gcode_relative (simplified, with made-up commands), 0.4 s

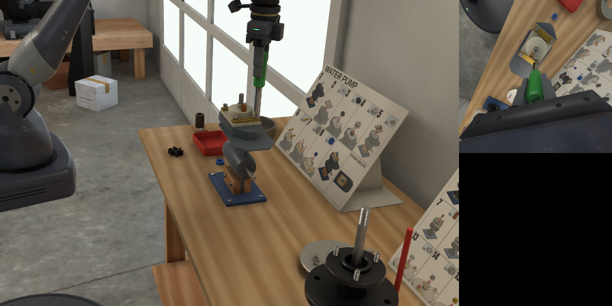R 585 -217 342, -1 0 -100, 77 64 -1, 25. Base. Camera -101 -1210 700, 47 77 -43, 86 -51 4

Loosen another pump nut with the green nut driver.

G91 G1 X0.2 Y0.3 Z8.2 A0.2 B0.1 C-1.1 S0.0
